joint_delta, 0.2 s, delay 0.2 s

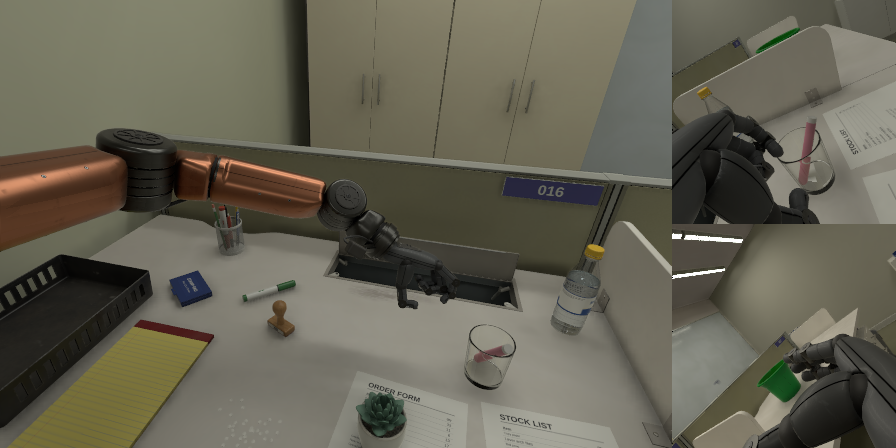R joints 27 60 9 120 -56 -83 68, 504 -78 256, 34 93 14, 93 -35 11, 81, tips 13 -10 103, 18 89 104, 3 90 105, -11 90 102. L joints 84 76 73 76 -43 32 -33, 521 470 135, 22 -41 -88, -97 -2 -23, 21, tips 13 -16 90, 14 -63 91, 6 -37 62, -8 -34 55. Torso joints 68. Camera 370 15 523, 0 88 -47, 100 0 1

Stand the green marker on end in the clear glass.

R499497501502502501500500 L615514575526482620289499t500500500i499500500m500500499r500501500 T498
